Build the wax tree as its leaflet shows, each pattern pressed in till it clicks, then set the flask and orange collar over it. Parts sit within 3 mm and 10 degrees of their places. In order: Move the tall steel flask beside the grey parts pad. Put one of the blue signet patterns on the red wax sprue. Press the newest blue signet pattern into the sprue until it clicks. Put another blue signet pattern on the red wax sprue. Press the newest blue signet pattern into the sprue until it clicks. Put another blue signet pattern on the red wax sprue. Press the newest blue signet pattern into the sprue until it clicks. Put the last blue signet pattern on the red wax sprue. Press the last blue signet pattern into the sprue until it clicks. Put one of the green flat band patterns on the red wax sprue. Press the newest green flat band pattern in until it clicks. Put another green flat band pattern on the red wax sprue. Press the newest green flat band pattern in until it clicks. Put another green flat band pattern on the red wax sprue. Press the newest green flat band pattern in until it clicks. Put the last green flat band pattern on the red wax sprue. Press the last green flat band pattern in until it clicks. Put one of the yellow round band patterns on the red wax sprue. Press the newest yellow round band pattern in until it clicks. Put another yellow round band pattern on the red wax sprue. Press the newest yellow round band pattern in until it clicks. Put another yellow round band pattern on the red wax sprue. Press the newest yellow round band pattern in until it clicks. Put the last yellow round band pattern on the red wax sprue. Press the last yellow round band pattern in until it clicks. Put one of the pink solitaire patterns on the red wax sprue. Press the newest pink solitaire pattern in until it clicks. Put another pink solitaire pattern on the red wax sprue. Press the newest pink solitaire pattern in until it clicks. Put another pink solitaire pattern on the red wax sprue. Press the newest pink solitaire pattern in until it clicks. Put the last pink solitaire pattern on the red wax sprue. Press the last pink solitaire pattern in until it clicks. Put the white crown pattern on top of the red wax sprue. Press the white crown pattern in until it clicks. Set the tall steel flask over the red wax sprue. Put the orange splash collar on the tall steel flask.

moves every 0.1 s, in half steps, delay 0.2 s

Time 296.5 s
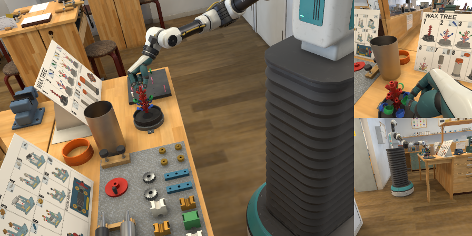C537 R436672521508582444401500486000t515540623i519552625m507544567r491540560l479540554e529633589

R498476531502506497500t501488501i497510500m500500506
R491488553508516491500t502485502i498515501m500500506r500499506l501498504
R485504575517530484500m500500504
R484516593522542478500r500501503l500499503
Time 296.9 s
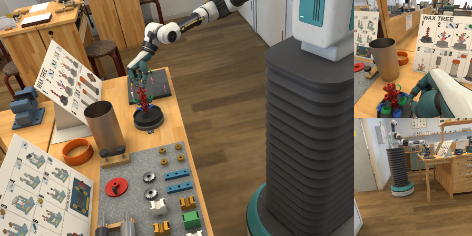C537 R436668526508583444401502489000t515537623i517556625m507543571r490540561l479540555e528622595

R486522601525552478500i499502500r500501501
R487522602525556478500r500500501l500500501
R494522599524556479500
R498520597525558482500
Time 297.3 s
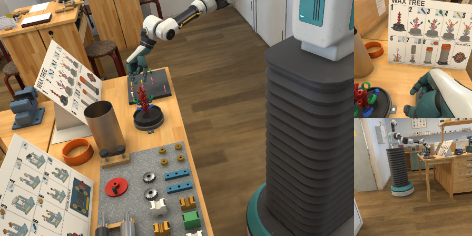C537 R433672544506588454402515516012t515527625i515566626m507543574r490541565l479539559e528617597

R502518594525558482500
R505516592524558484500
R509516590524558487500
R512514589526560488500
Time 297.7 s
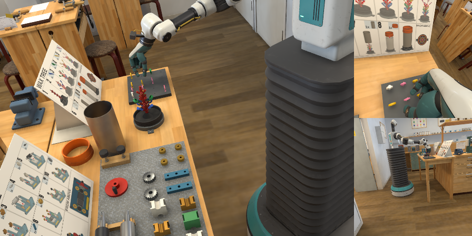C537 R431677567502595469423521561013t515527625i515566626m507543574r490540566l479539559e527624594

R515512584525558489500
R518510579526558492500
R519510570525552494500
R518510555522544495500
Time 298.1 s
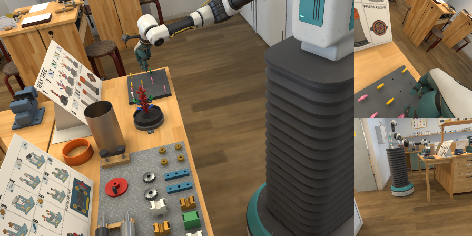C537 R433680585500599483453515587013t515527625i515566626m507543574r490540566l479539559e526631588

R514512539516532496500
R509516520510518499500
R506516506505508499500
R504508498503502499500
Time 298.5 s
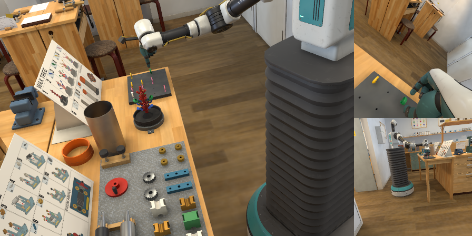C537 R436683598500600498484502599013t515527625i515566626m507543574r490540566l479539559e522638578

hold
hold
R503496499
R503498499
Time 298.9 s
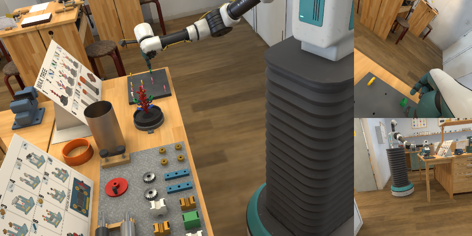C537 R436685599501600500486500599013t515527625i515566626m507543574r490540566l479539559e522639576

R503508499
R503520499501500503500
R502526497
R504524498t500502500i500499500
R501516498500500500500
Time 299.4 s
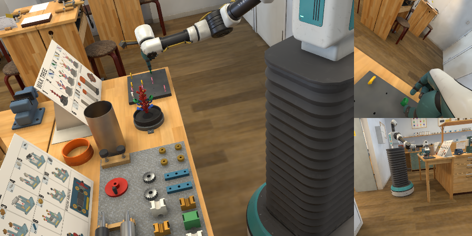C537 R436688599500600500486500599013t515527625i515566626m507543574r490540566l479539559e522640576

R503508499
hold
R503498499
hold
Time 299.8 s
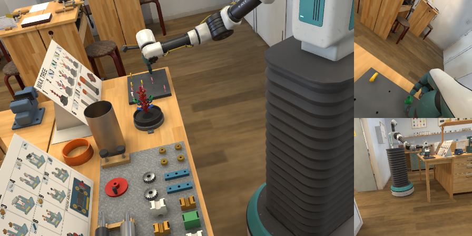C537 R436692599500600500486500599011t516528625i515565626m507543574r490540566l479539559e522641574

hold
hold
R504496498
R505496496t499506500i500494500
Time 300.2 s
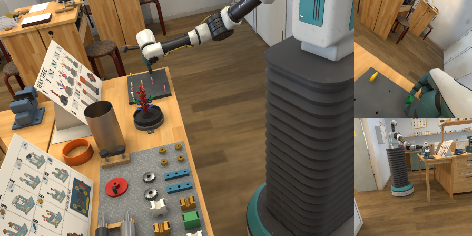C537 R436692599500600500486500599011t516529625i515565626m507543574r490540566l479539559e522641574

hold
Rt500506500i501493500
Rt501505498i501495498r500500499
Ri501494498m500500497r500500497l500501498
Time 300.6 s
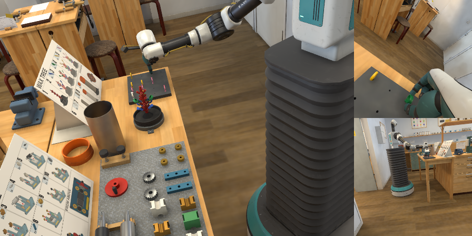C537 R436692599500600500486500599007t515531625i515563626m507543574r490540566l479539559e522642574

hold
Rm500500497r500500497l501500497
Rm500500497r500501498l500500498
hold
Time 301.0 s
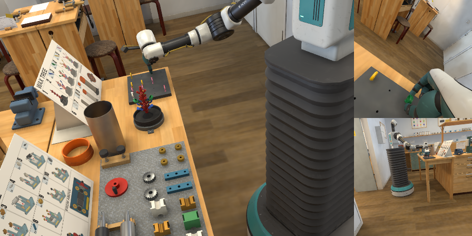C537 R436693599500600500486500599007t515531625i515562626m507544572r490540564l478540558e522642574

R501492498
R501490498r500501499l500501499
R503480499
R503470499
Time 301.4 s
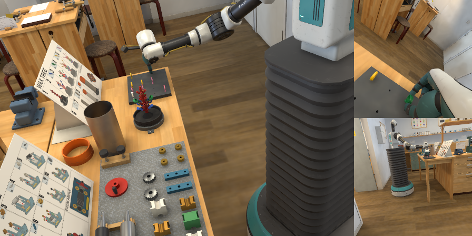C537 R436692599500600500486500599007t515531625i515562626m507544569r490541562l478540556e522642574

R498456499
R491442495
R479424485501498498500
R469412470502492497500
